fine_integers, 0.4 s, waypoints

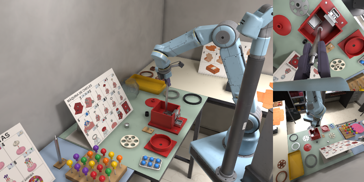R 425 219 265, 3 -32 -95, -100 -10 0, 13. Base. Camera -616 843 918, 80 -33 -50, -38 -92 0
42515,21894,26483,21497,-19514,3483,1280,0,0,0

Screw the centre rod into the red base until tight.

42611,22111,26480,16560,-23377,2657,24,-1,-5,0
